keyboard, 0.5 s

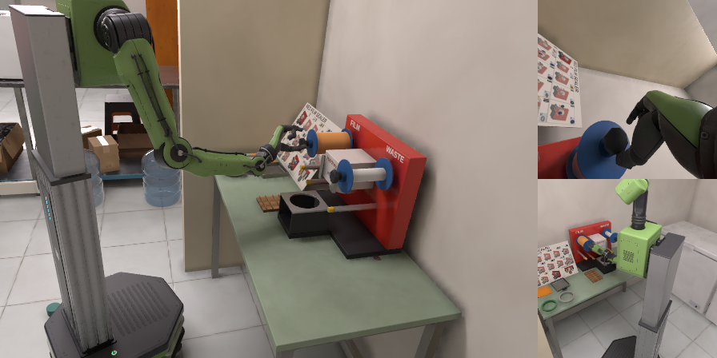R 154 489 1337, 96 0 29, -21 -67 71, 36, tips 10 9 124, 15 78 125, 6 43 74, -10 40 66. Base. Camera 775, 3 44 90, 100 -8 0

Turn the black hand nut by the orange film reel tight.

> d2 f41 s6 e2 x13 thumb 2 3 -1 B 0 0 0.1
